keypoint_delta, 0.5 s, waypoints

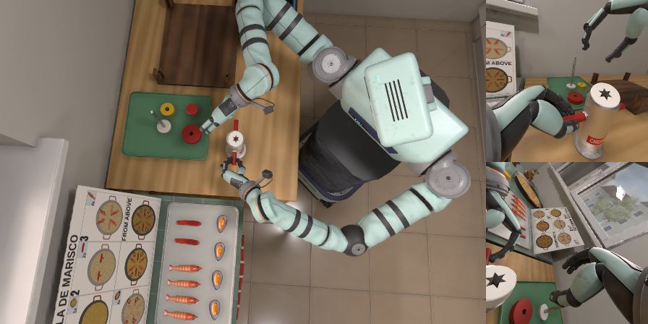R -87 857 293, -43 90 -4, -67 -35 -65, 44, tips 13 12 104, 20 68 105, 5 68 105. L -31 966 211, 3 62 79, 100 4 -7, 9, tips 12 -27 104, 17 -48 105, 3 -49 105. Base. Camera 1067, 0 98 21, 100 0 0

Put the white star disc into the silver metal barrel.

R557529436539484587524528546t500492500i500508500m500507500 L500500500491500500509501499t500491497i500505498m500504498 B500500500
